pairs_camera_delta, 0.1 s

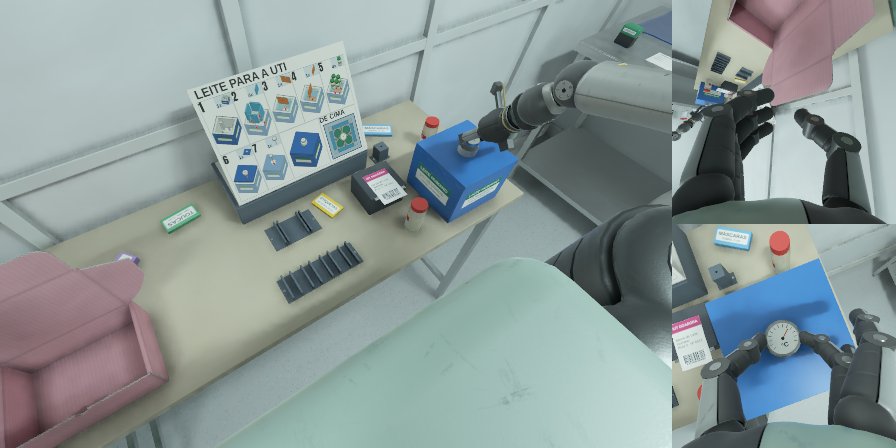R 357 -219 858, -13 3 99, 97 -20 13, 34, tips 0 -28 145, 23 78 145, 0 24 146, -23 78 145. L -591 179 329, 24 -15 96, -94 -29 19, 24, tips 0 21 145, 23 -20 147, 0 -20 147, -23 -20 147. Base. Camera 786, 0 -57 -82

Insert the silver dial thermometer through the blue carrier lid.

R: position x=+0 y=+0 z=+0 grip=-15 thumb thumb_x=+0 thumb_y=+5 thumb_z=-1 index index_x=+0 index_y=+0 index_z=+0 middle middle_x=+0 middle_y=-6 middle_z=-2 ring ring_x=+0 ring_y=+0 ring_z=+0 | L: position x=+0 y=+0 z=+0 rotation rx=-0.1 ry=+0.0 rz=+0.0 grip=-1 thumb thumb_x=+0 thumb_y=+0 thumb_z=+0 index index_x=+0 index_y=+0 index_z=+0 middle middle_x=+0 middle_y=+0 middle_z=+0 ring ring_x=+0 ring_y=+0 ring_z=+0 | base forward=+0 left=+0 turn_left=+0.0
